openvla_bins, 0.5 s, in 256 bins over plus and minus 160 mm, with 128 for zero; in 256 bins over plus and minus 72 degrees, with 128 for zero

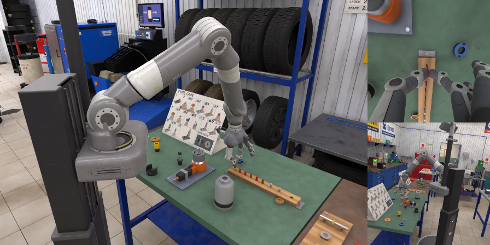R 245 180 1254, 9 88 46, 71 -38 59, 0, tips 0 -12 176, 30 104 172, 0 9 178, -30 98 175. Base. Camera 752, -2 -91 -40

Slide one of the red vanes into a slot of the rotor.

128 116 122 128 128 128 0 128 128 128 128 123 130 128 128 128 128 127 129 128 128 128
